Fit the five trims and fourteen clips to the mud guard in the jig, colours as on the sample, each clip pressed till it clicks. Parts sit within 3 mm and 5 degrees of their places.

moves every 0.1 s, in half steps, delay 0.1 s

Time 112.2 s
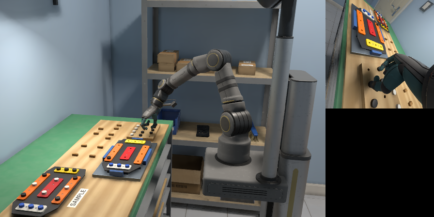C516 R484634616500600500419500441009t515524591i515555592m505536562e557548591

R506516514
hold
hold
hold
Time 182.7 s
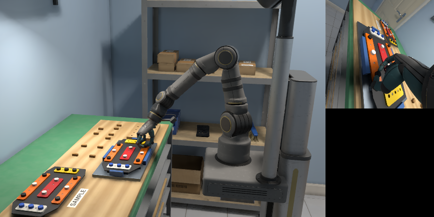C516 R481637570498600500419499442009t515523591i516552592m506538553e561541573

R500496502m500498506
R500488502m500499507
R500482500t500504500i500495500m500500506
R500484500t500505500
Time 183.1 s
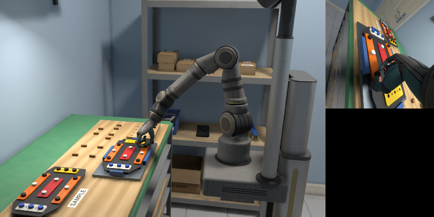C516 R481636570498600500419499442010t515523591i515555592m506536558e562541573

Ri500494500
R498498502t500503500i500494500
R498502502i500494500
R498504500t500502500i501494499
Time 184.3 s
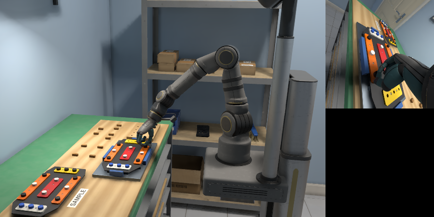C516 R481636570498600500419498442000t514534589i517543590m506536562e561541573

hold
R500524498502500500500
hold
Rt501499501i500501501
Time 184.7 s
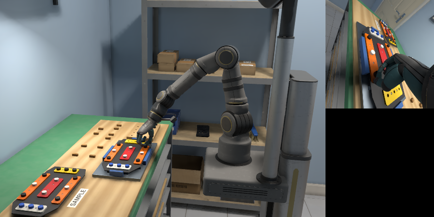C516 R481636570497600501418498442000t514534589i517543589m506536562e561541573

Rt501502500i500498500m500500498
R500516498t501502500
R500496498t501498502i499503503m500500499
R500480506t500493503i498509503m500500501
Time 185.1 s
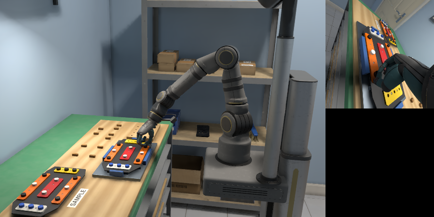C516 R481636570497600501418498442000t514534588i517543588m506536560e561541573

R503472526t500490503i498512503m500500502
R506472554
R507480584
R509484608500500498500
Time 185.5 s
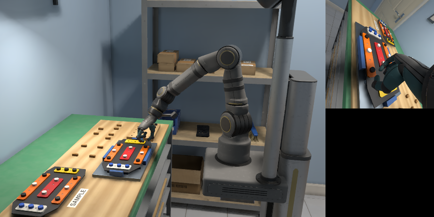C516 R482632576497600501419498442008t514525591i515554592m506536562e563541571

R510490624
R512494630500500498500
R512498632
R514500632500500498500e490524574
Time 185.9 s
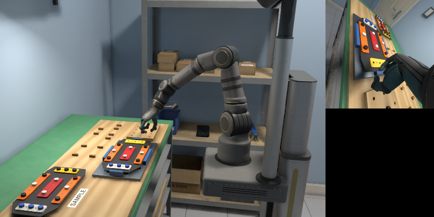C516 R484630598498600501419499442009t514524591i515555592m506536562e562542579

R512504632
R512510630500500498500
R512514624
R512518612
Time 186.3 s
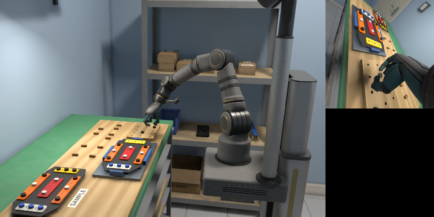C516 R487631622499600500419499442009t514524591i515555592m506536562e560547593

R509520592
R506522566
R503520534
R500516514
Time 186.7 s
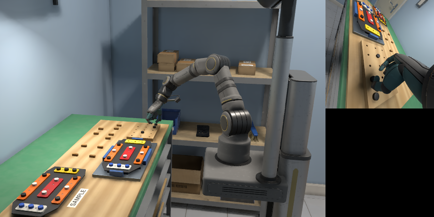C516 R489635637499600500419500442009t514524591i515555592m506536562e558555603

hold
hold
hold
R498514498
R498528498
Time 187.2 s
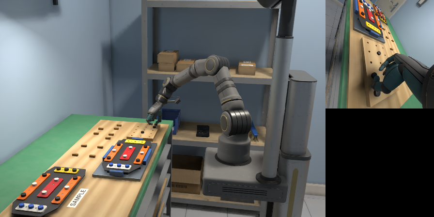C516 R489636638499600500419500442009t514524591i515555592m506536562e557556605

R498528500
Rt500503500i500497500
R500506500t501505500i501495500
Ri501495500
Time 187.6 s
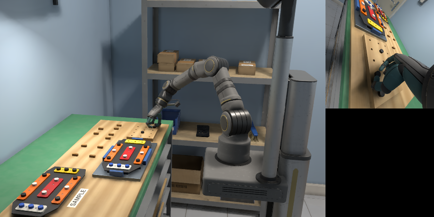C516 R488640638499600500419500442009t514524591i515554592m506536562e557557606

Ri500495500
Rt500500499i500498499
R500502500t500503497i501496497m500500498
Rt500506496i501493496m500500497
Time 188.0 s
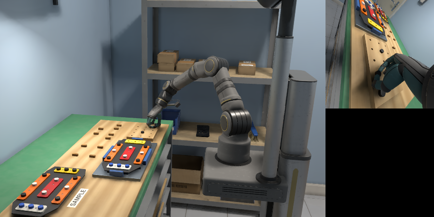C516 R489640638499600500419500442005t515526591i515551592m506536562e557557606

hold
R498494500t501508497i501493497m500500497
R498468500
R496440494m500500497
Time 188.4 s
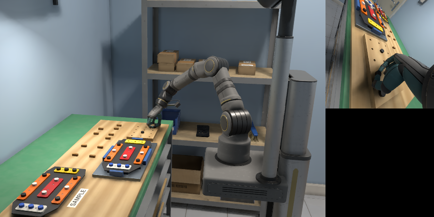C516 R489640638499600500419500442004t514526590i515550591m506536559e557557606

R481436465
R464454429
R451474406m500500497
R447484398
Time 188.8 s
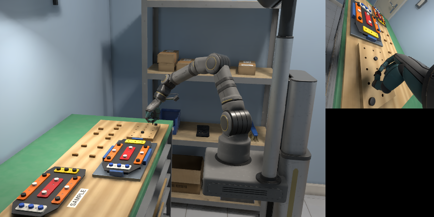C516 R486631633499600501419500442004t514527590i515550592m506537556e557553601

R447490398
R447494398
R447496398m500501499
R447498398
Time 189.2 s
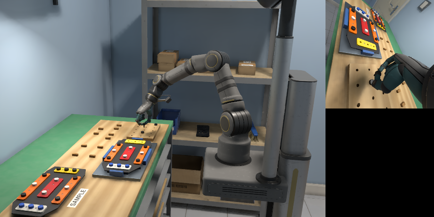C516 R476629614500600501419500442004t514527590i515550592m506537554e555549593

R449502400
R451504404
R457508417498500500500
R466510435
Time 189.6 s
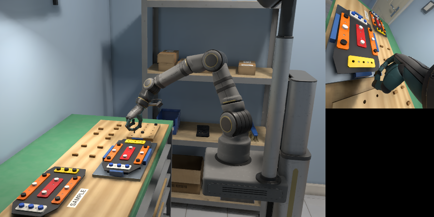C516 R466629596500600501419500442005t514527590i515550592m506538553e552548588

R481514461
R491514484500500500500
hold
R500504502
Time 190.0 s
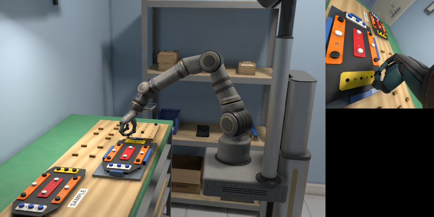C516 R462631587500600500419500442005t515527590i515550592m506538553e549549587

hold
hold
R500502502
R498506502
R498512502
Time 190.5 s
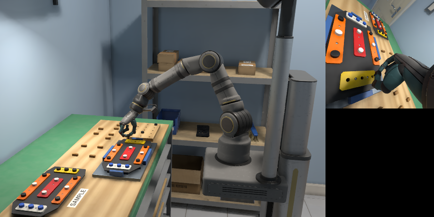C516 R462632587500600500419500442005t515527590i515550592m506538553e549549588

R498512502
R500514502
R500512502
R500514500
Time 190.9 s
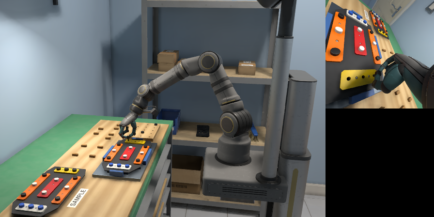C516 R461634587500600500419500442005t515527590i515550592m506538553e548550589

R500512500
R500510500
hold
hold
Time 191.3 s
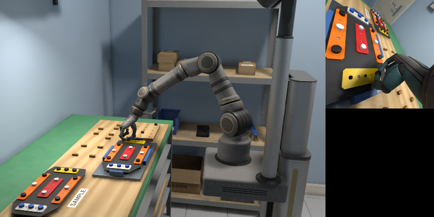C516 R462636587500600500419500442005t515527590i515550592m506538553e547550589

hold
Rt501504498i501495497
Rt500501500i500499500
Rt500499500i500501500
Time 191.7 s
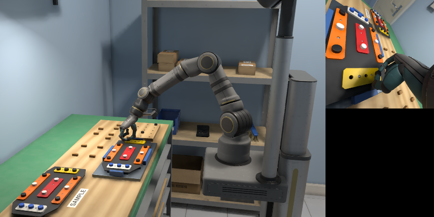C516 R462637587500600500419500442005t515527590i515550592m506538553e547550590

Rt500498500i500502500
Rt500498500i500502500
Rt500497500i500503500
hold
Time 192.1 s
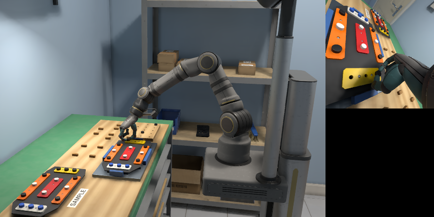C516 R462636587500600500419500442008t515524590i515552592m506538553e547550589

Rt500499500m500499504
R500496500t500501500m500500505
R500488500t500501500m500500505
R500484500t500504500i500495500m499500507
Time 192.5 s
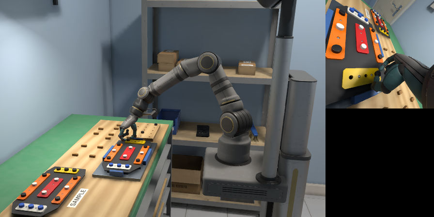C516 R462636587500600500419500442010t515523591i515554592m506537557e547550589

R500486500t500505500
R500492500i500495500
R500498500i501494500m500500501
R500502500
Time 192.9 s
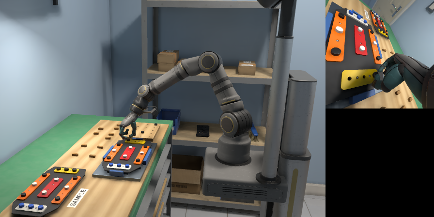C516 R462634587500600500419500442003t515528591i515550592m505537562e548550589

Rt500502500i501494499
R500506500t500503500
R500510502t500504500i500497499
R500514502t500504500
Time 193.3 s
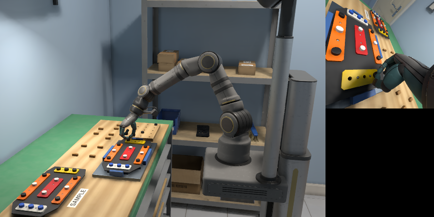C516 R462635587500600500419500442000t515530591i516543591m505537562e548550589

R500516500t500504500
R500520500
R500524500t500503501
R498526500
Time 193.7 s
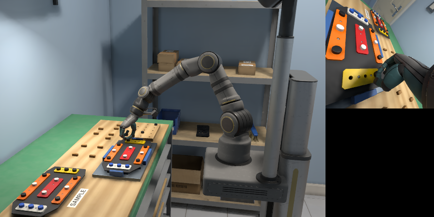C516 R462636587499600500419499442000t514534590i516543590m505536562e547550589

hold
hold
R498504500t500497501i499505502
R500484502t500490501i498513502
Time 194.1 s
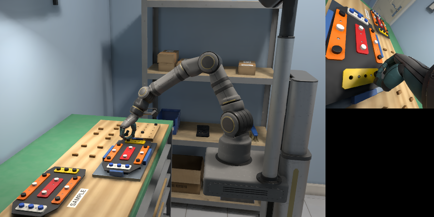C516 R462636587499600500419499442000t514534589i516543590m505537562e547550590

R505472518t501486502i498516502
R515466536t500490501
R524474559t500497500i500503500
R528484575t500501500i500498500
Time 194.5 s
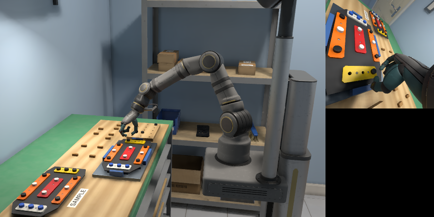C516 R463631591500600500419500442013t515522591i514558592m505537562e549549589

R533492587i500497500
R535498591
R535506589
R533514585
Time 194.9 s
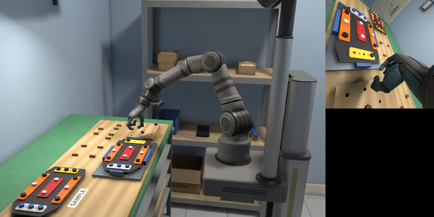C516 R469630606500600500419500442010t515523591i514556592m505537562e552549592

R528524573
R524528559
R515526536
R507520516
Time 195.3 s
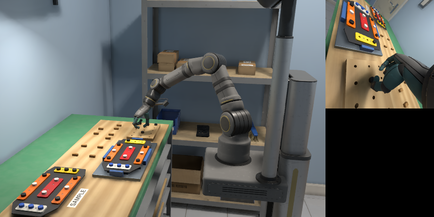C516 R475634619500600500419500442010t515523591i514556592m505537562e553552598

hold
hold
hold
hold
R498516500
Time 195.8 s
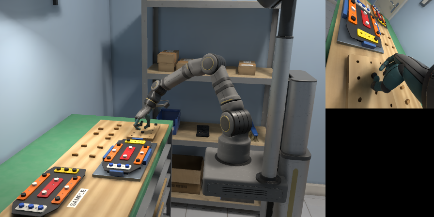C516 R475636620500600500419500442010t515523591i514556592m505537562e553554599

R500528500
R500528500
Rt500501500i501497500
R498506500t500503500i501495500
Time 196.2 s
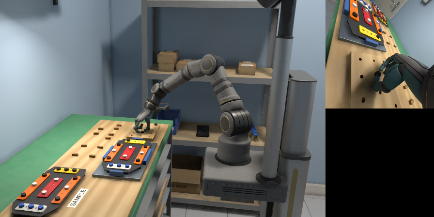C516 R475640620500600500419500442010t515523591i514555592m505537562e552555601

R498504500t500503500i501495500
Rt500503500i500495500
Rt500500499i500499500
Rt500501498i500497498m500500499
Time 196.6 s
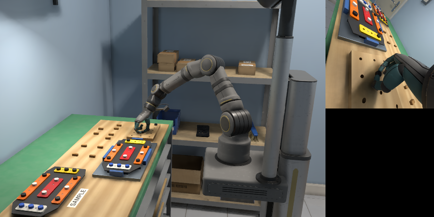C516 R475641620500600500419500442005t515526591i515551592m505537562e552555601

Rt500504497i501495497m500500497
Rt500507497i501493496
R500494500t501506498i501494497m500500497
R500466500t501507498i501493497m500500497
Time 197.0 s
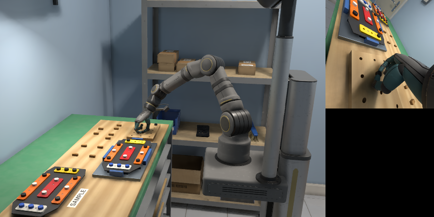C516 R475641620500600500419500442005t514526590i515550591m505537560e552555601

R500438494
R503434462t501508497m500500497
R506450424i502492497
R507470398
